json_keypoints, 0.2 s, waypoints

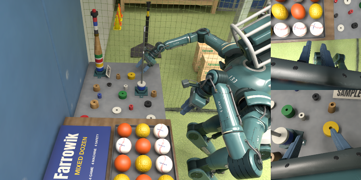R 600 -346 101, 60 37 -71, 52 -86 0, 74. L 344 249 346, 42 -6 -91, -13 -99 0, 24. Base. Camera 474 934 1030, 9 -75 -66, -99 -14 2
{"right": {"points": [528.0, -389.8, 186.2, 575.8, -305.8, 101.0, 624.3, -386.0, 100.6]}, "left": {"points": [294.6, 255.5, 454.7, 341.6, 226.8, 345.8, 347.4, 270.9, 345.8]}, "base": [0.0, 0.0, 0.000]}

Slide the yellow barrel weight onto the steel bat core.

{"right": {"points": [561.6, -420.3, 176.2, 608.0, -335.4, 91.0, 657.8, -414.9, 90.6]}, "left": {"points": [294.8, 255.5, 454.6, 341.8, 226.8, 345.7, 347.6, 270.9, 345.7]}, "base": [-0.1, -0.1, 0.000]}
